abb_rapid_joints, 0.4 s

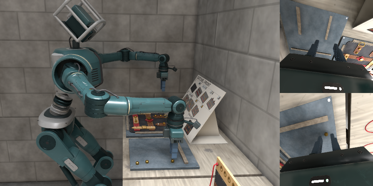R joints 69 65 -74 81 -98 85 15, 486 -438 42, 0 1 -100, 1 -100 -1, 28. L joints 94 44 -94 77 93 -89 33, 548 279 129, 0 -1 -100, 0 -100 1, 48. Torso joints 322. Base. Camera 289 -1296 539, 6 96 -27, 100 -6 2
T_ROB_R: MoveAbsJ [69.0,64.7,-73.9,81.3,-98.0,85.3,15.4], vmax, fine, tool0;
T_ROB_R: g_MoveTo 27.6;
T_ROB_L: MoveAbsJ [93.6,43.8,-93.6,77.4,93.1,-89.3,33.3], vmax, fine, tool0;
T_ROB_L: g_MoveTo 48.2;
Set_torso [321.9];
Set_base [0.0,0.0,0.0];

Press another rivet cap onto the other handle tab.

T_ROB_R: MoveAbsJ [68.6,64.6,-74.1,81.3,-98.3,84.8,15.5], vmax, fine, tool0;
Set_base [0.0,-0.1,0.0];
